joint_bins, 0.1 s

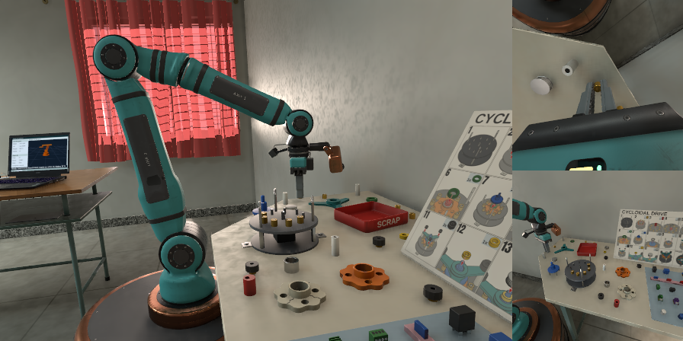R joints -15 -17 134 0 63 15, 428 100 27, 0 0 -100, 0 100 0, 13. Camera 491 -923 282, -19 97 -17, 98 18 -6

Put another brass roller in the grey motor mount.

137 122 126 128 136 113 0
